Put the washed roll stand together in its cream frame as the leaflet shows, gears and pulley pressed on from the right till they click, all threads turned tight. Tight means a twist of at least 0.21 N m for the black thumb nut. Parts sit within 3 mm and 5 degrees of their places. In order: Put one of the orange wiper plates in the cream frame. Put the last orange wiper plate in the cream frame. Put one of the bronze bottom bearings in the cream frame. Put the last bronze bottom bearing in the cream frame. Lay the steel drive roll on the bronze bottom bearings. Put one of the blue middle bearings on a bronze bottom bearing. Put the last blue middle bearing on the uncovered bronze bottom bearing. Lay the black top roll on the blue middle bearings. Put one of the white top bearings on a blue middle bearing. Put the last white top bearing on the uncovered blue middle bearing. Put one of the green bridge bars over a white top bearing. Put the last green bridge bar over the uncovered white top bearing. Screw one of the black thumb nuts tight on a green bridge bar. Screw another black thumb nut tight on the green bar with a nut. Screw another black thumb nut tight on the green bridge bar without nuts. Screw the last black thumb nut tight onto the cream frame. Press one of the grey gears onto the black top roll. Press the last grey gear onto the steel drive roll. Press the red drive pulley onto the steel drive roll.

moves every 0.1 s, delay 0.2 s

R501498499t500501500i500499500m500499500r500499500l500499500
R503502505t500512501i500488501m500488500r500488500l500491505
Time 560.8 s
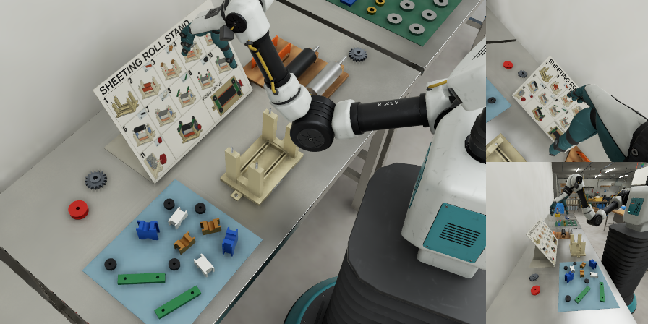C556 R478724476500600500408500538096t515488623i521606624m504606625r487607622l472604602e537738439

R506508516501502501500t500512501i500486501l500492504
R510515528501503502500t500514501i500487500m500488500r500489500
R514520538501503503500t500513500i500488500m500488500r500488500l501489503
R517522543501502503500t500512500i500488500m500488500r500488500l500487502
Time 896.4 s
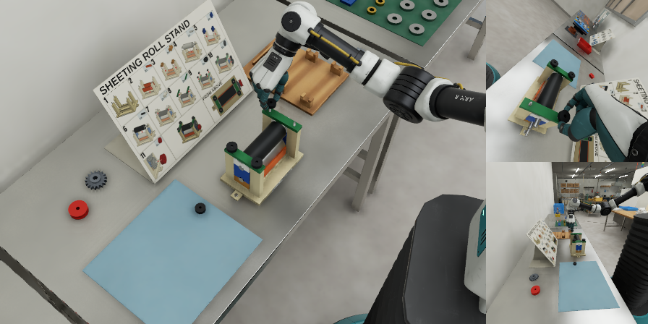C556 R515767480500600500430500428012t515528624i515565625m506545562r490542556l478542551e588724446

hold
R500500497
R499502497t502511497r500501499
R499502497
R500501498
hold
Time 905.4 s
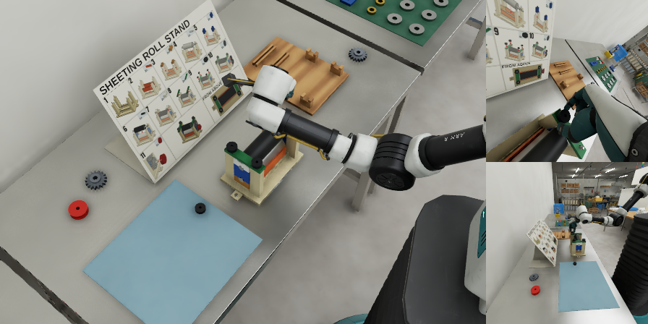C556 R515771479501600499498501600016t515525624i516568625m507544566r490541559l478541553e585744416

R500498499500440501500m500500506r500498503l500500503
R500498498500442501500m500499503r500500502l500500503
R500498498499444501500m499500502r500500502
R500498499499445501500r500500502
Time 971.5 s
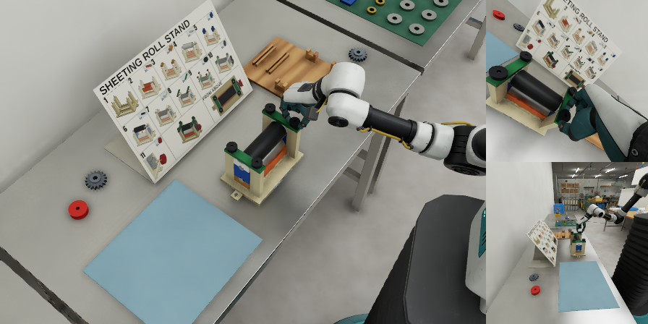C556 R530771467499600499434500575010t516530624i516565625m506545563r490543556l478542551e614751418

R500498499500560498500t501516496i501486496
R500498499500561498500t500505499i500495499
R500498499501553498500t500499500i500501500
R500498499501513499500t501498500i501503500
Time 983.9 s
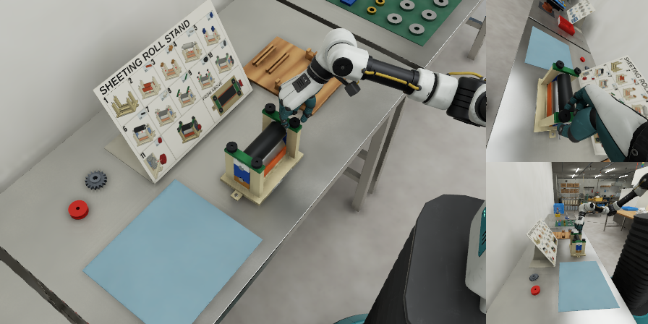C556 R530771468500600501416501445017t515524624i515570625m507543573r490540564l478539557e617730448

R499497497499459500500r500501502
R500497497499480500500l501500501
hold
hold
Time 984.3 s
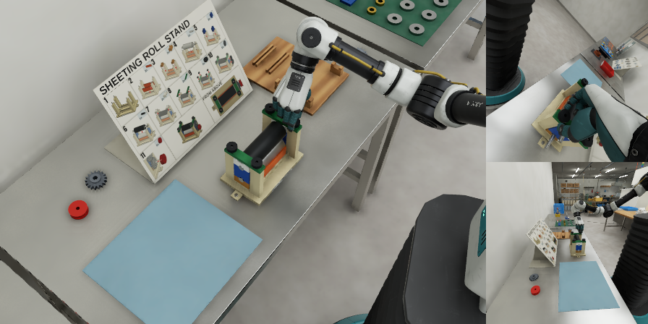C556 R529771468499600500464499407018t515524624i516570625m506544574r490540566l478539559e598730445

hold
hold
hold
R499499499
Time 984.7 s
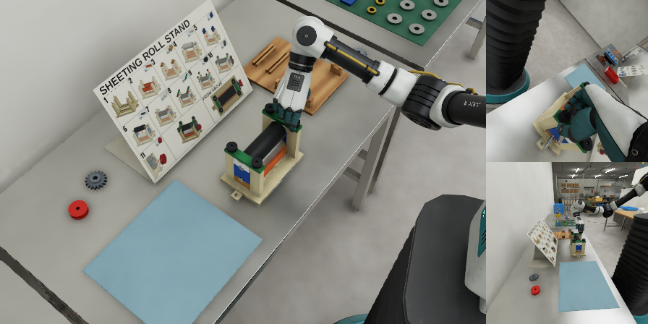C556 R530771468499600499466499406018t515524624i516570625m506544574r490541566l479539560e598729445

hold
hold
R501498499501500500500
hold
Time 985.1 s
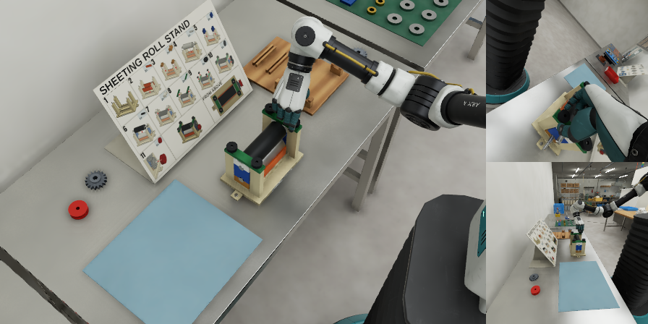C556 R529771468500600499466499406018t515524624i516570625m506544574r490541566l479539560e597729445

hold
Rt500499500i499501500
R501499498t500505500i499497500
hold
Rt500505500i500496500
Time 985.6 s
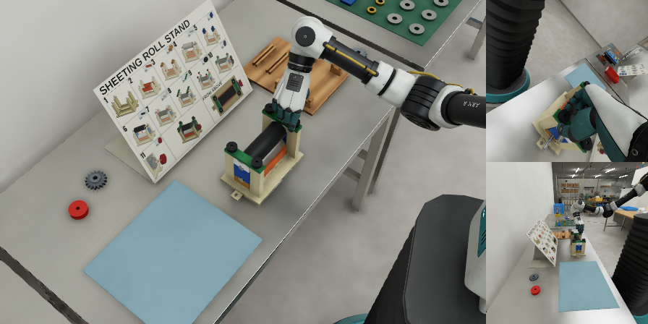C556 R529771468500600500466500406017t515525624i515570625m506544574r490541566l479539560e598730445

Rt500500499i500496500
Ri500496500
Rt500505499
Rt501516496i502488496m500500498r500500498l500500498
Rt502525493i503479493m500500497r500500497
R501498499500501500500t502526491i504477491m500500497l500500497
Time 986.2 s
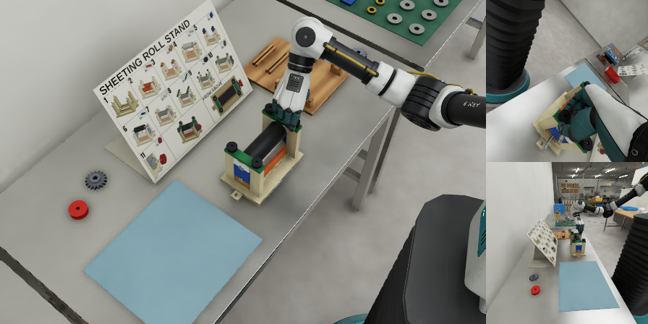C556 R529771467500600500466500406013t515527624i515566626m506544574r490541566l479539559e598730445

R501498498500506500500m500500497r500500497
R501498498500512500500m500500497r500500497l501500498
R501498498500520500500m500500497l501501498
R501498498500526500500t504525491m500500497r499500497l501501498
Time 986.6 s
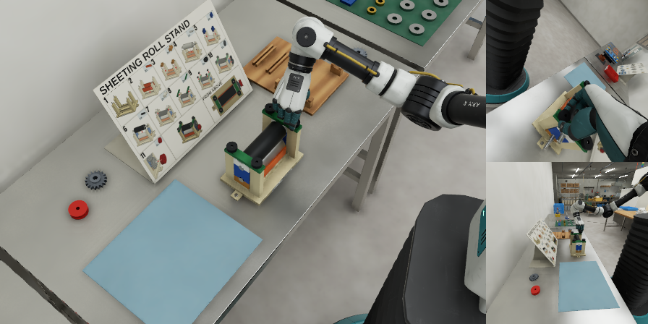C556 R529772468500600500461500408010t515530624i516565625m506544570r491540562l479539556e601730446

R501498498500529500500
R500498498500530500500t506525491m500500497r500500497l500500498
R500498498500530501500
R500498498500530501500t507525491m500500497r500501498l500500498
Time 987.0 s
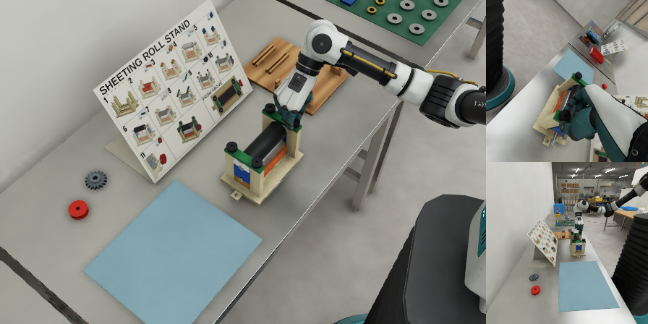C556 R530772467500600500431500427009t512530624i516565625m506544566r490540560l479540554e613731448

R500498498500529500500
R500498498500530500500
R499498498500530500500t507525491m500501499r500501499l500501499
R499498498500530500500
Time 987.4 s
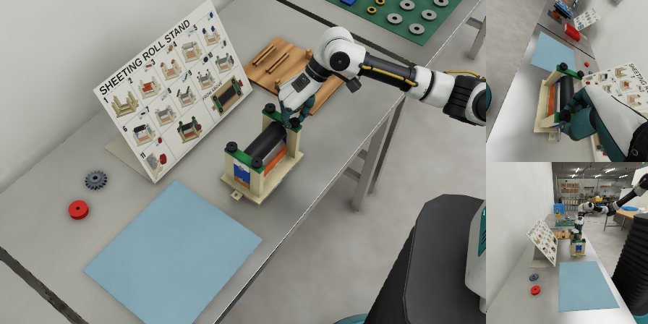C556 R529772467500600500408500461010t513530624i516565625m506544563r490541557l479540552e624731447

R499498498500530500500
R499498498501530500500t507525491i503478492r499501499
R499498498501530500500
R499498499501530500500
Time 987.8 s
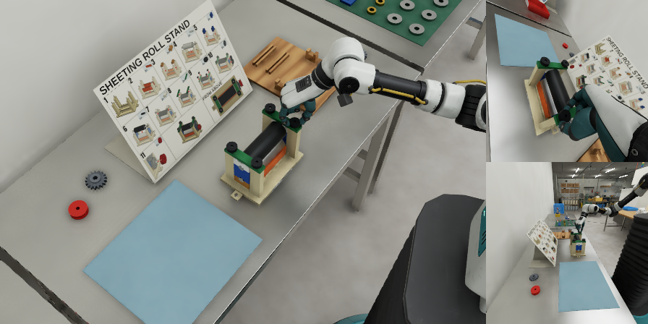C556 R529772467500600499400500502010t513530624i516565625m506545562r490542557l478541551e628736442

R499498499500530500500
R499498499500531499500
R499498499501531499500
R499498499501531499500
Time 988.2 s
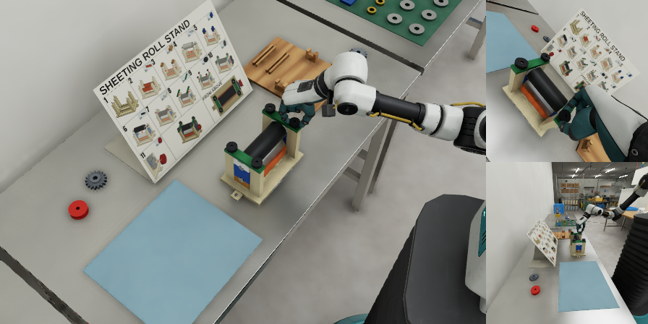C556 R529772467499600499409500542010t514530624i515565625m506545562r490542556l478541551e624744431

R499498499501531499500t509525491
R499498500500530499500
R499498500500530499500
R499498500501529499500
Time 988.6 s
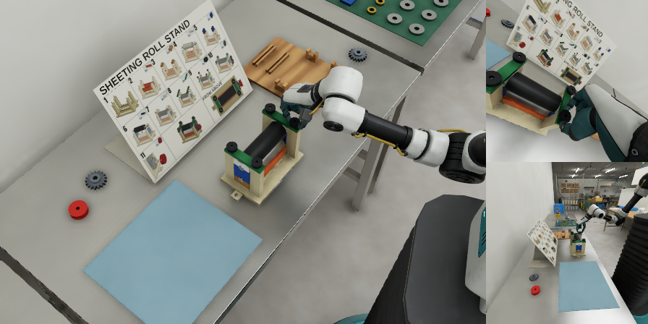C556 R529772467499600499435500576010t512530624i516565625m506545562r490542556l478541551e614751418

R499498499501524499500
R499498499500516499500t512526491
R499498499500512499500
R500498499500511499500
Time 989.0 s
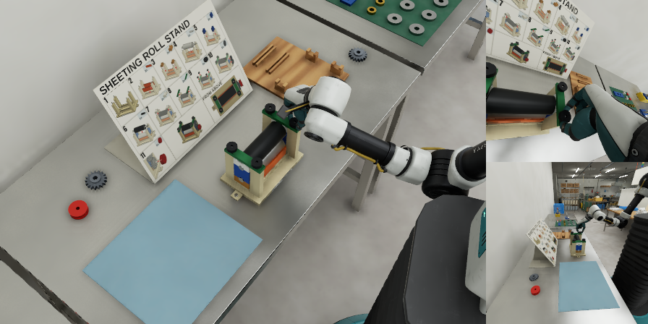C556 R529772467499600500464500593010t510530624i516564625m506545562r490542556l478541551e605752411

R500498499500511499500t515526490i503480492
R500498499500511499500
R500498499500511500500
R500498499501511500500
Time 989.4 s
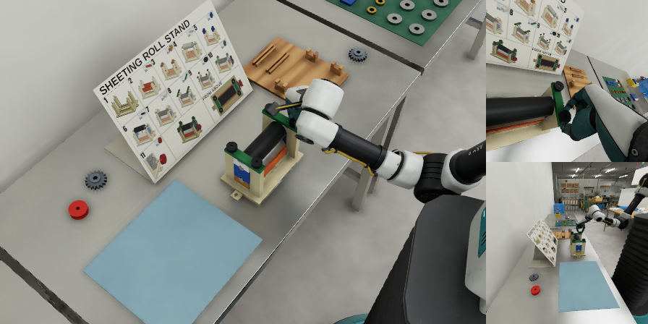C556 R529772467500600499478500598010t510530624i517564625m506545562r490542556l478541551e601752409

R500498499500497500500t516526490
hold
Rt517526490
hold
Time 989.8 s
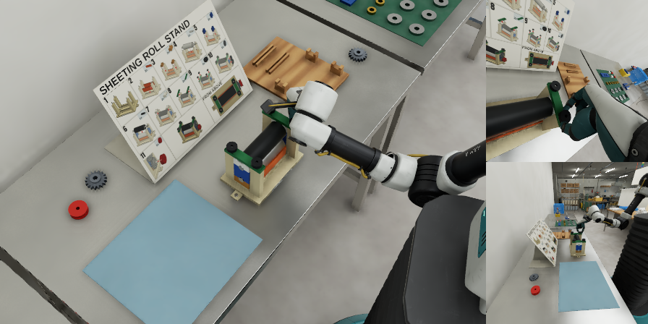C556 R529772467500600500481500598010t511530624i518564625m506545562r490542556l478541551e601752409

hold
Rt510516495i501487496
Rt502503499i500498499
Rt500498500i500502500
Rt500497500i500504500
Rt501496500i500504500
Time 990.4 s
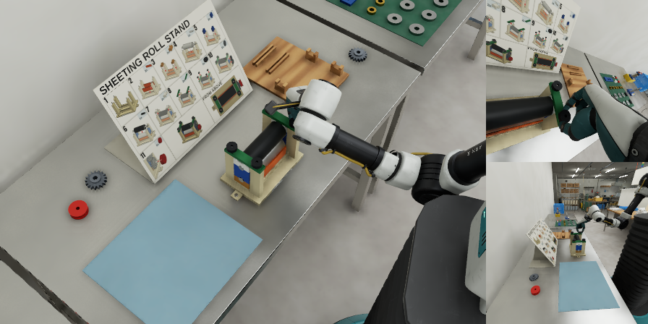C556 R529771467500600499480501598012t512528624i518565625m506545562r490542556l478541551e601752409

hold
Rt501497500i500499500m500500501r500500501
Rt501497500i498500500m500499505r500498503l501498503
R500495499t502498500i498501500m500499506r500498506l500498505
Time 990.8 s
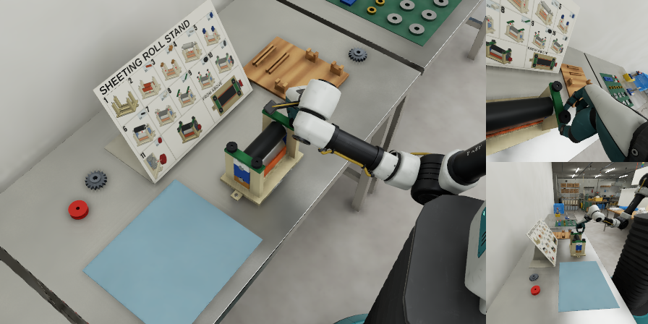C556 R529771467500600499481501598018t512524624i518569625m506545562r490542556l478541551e601752409

R500485499i498503500m500500506r500499504
R500477499i499502501m500500506
R500474499m500500505r500500502l501500502
R500479498m500500502
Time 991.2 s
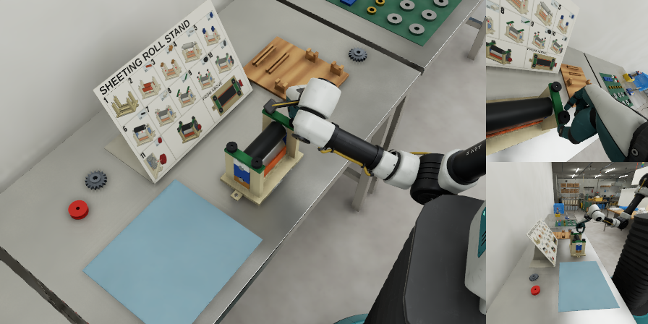C556 R529768467500600499481501598020t514522624i516570625m506544569r490541561l478539556e600751410

R500486499i499500500m500500502r500500502
Rr500500502l500500502
Rr500500502
Rr500500502l500500502
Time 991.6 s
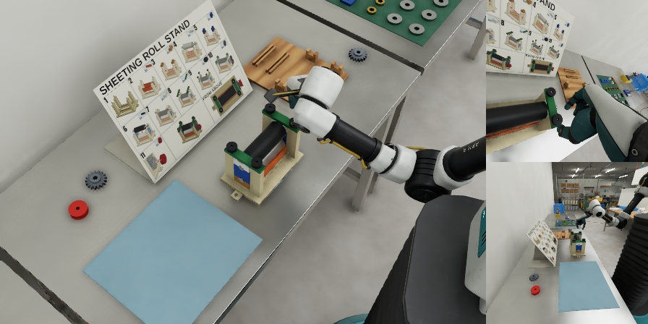C556 R529761467500600499481501598020t514522624i515571626m506544573r490541563l479539557e598750412

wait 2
B501500502
B507502511
B515505524
B524508537
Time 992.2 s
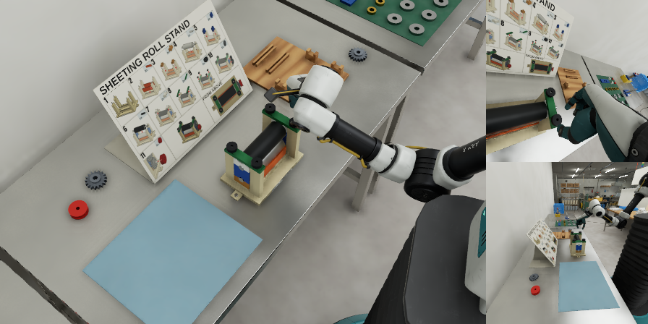C556 R528761467500600499480501598020t514522624i515571626m506544574r490541566l478539560e595750412

B532511549
B538514559
B542516567
B543517570
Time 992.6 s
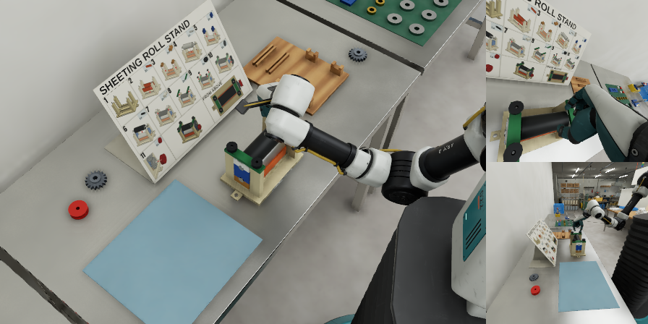C556 R501761456500600499468501595020t514522624i515571626m506544574r490541566l478539560e572750408

B544517571
B543516569
B540515564
B535513556
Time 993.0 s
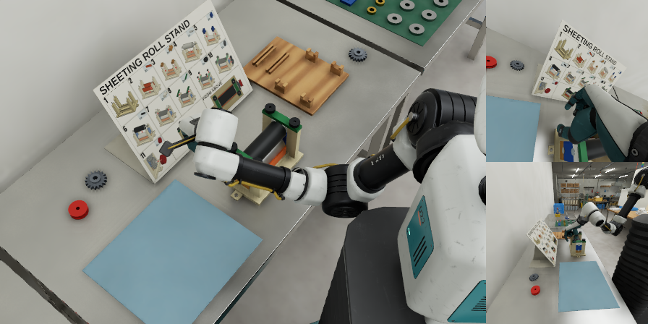C556 R460762429500600499449501586020t514522624i515571626m506544574r490541566l478539560e539750397

R503498499 B528510545
B520507533
B511504518
hold
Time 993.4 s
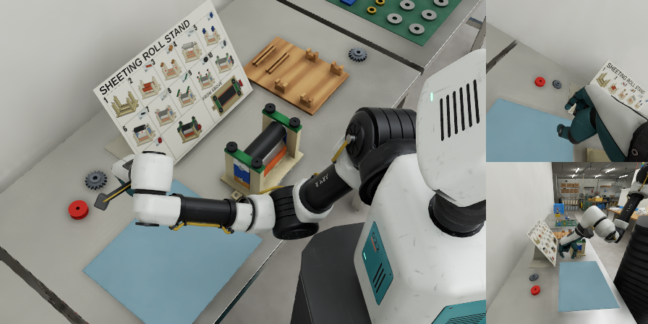C556 R433762403501600500436501577020t514522624i515571626m506544574r490541566l478539560e520750387

hold
hold
hold
hold
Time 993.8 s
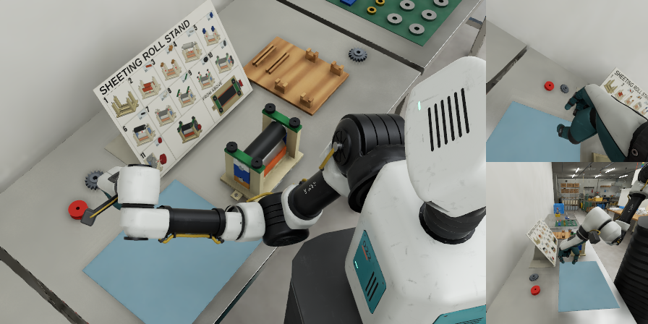C556 R431761400500600499435501576020t514522624i515571626m506544574r490541566l478539560e518750386

hold
hold
hold
hold
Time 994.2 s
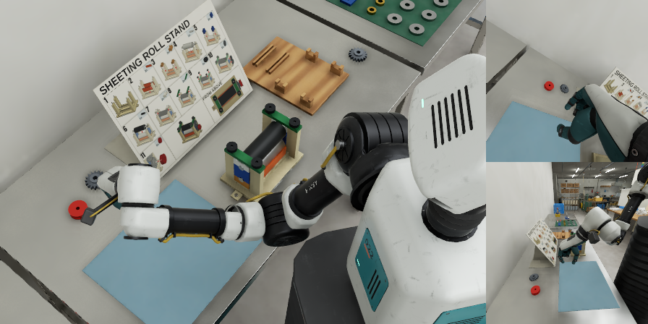C556 R431762400500600499435501576020t514522624i515571626m506544574r490541566l478539560e518750386

R498501504502496500500t500489501i500511500
R494504509505491500500t500482501i500518500
R491506514507486499500
R489508516508483499500
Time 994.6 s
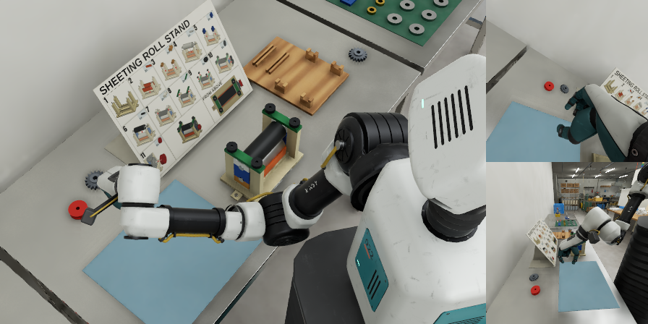C556 R430762401500600501432499573029t514516625i515578626m506544574r490541566l478539560e518750387

R488508518509482499500
R488509519509481500500
R488509519509481500500
R488509519510481500500
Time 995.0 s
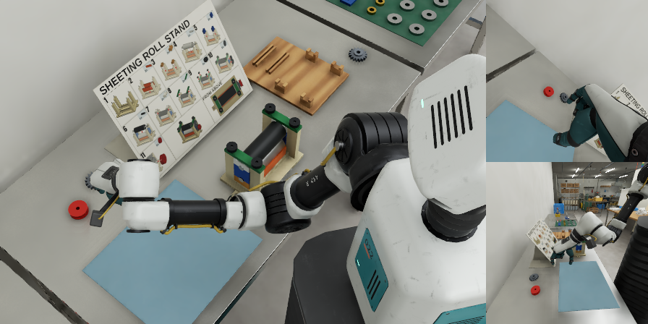C556 R425766409500599513417493555047t514504625i515589626m506544574r490541566l478539560e520749395

R488509519510482500500
R488509519509482500500
R488509519509481500500
R488509519509481499500
